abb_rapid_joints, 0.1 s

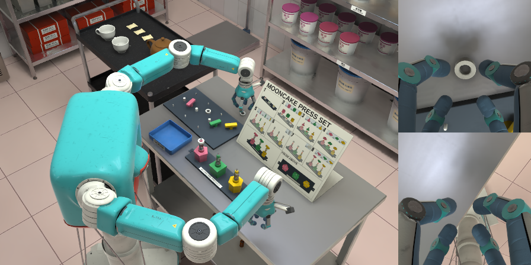R joints 84 45 -72 77 -88 90 27, 547 -205 103, -1 0 -100, -93 -36 1, 27, tips 0 -20 123, 20 0 123, 0 20 123, -20 0 123. L joints 77 63 -81 63 -82 79 -8, 565 441 50, 1 -1 -100, 93 -38 1, 42, tips 0 28 124, 28 0 123, 0 -28 123, -27 0 123. Torso joints 425. Base. Camera 319 -1009 1339, 2 71 -71, 100 -4 -1
T_ROB_R: MoveAbsJ [84.2,45.4,-71.8,76.7,-87.7,90.2,26.9], vmax, fine, tool0;
T_ROB_R: g_MoveTo 26.6;
T_ROB_R: Set_thumb [0.0,-20.0,123.0];
T_ROB_R: Set_index [20.2,0.0,122.9];
T_ROB_R: Set_middle [0.0,20.0,123.1];
T_ROB_R: Set_ring [-20.3,0.0,123.1];
T_ROB_L: MoveAbsJ [77.0,62.8,-80.6,62.6,-81.6,79.0,-7.6], vmax, fine, tool0;
T_ROB_L: g_MoveTo 41.8;
T_ROB_L: Set_thumb [0.0,27.6,123.5];
T_ROB_L: Set_index [27.6,0.0,123.2];
T_ROB_L: Set_middle [0.0,-27.6,123.2];
T_ROB_L: Set_ring [-27.3,0.0,123.0];
Set_torso [424.8];
Set_base [0.0,0.0,0.0];

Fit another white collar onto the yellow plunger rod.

T_ROB_R: MoveAbsJ [84.2,45.3,-71.8,76.7,-87.7,90.2,26.9], vmax, fine, tool0;
T_ROB_R: g_MoveTo 26.8;
T_ROB_R: Set_thumb [0.0,-20.1,123.0];
T_ROB_R: Set_index [20.2,0.0,122.8];
T_ROB_R: Set_middle [0.0,20.1,123.0];
T_ROB_R: Set_ring [-20.4,0.0,123.1];
T_ROB_L: MoveAbsJ [75.0,61.6,-80.8,61.9,-82.1,76.9,-7.6], vmax, fine, tool0;
T_ROB_L: g_MoveTo 30.9;
T_ROB_L: Set_thumb [0.0,20.6,121.5];
T_ROB_L: Set_index [19.6,0.0,121.2];
T_ROB_L: Set_middle [0.0,-19.6,121.2];
T_ROB_L: Set_ring [-19.3,0.0,121.0];
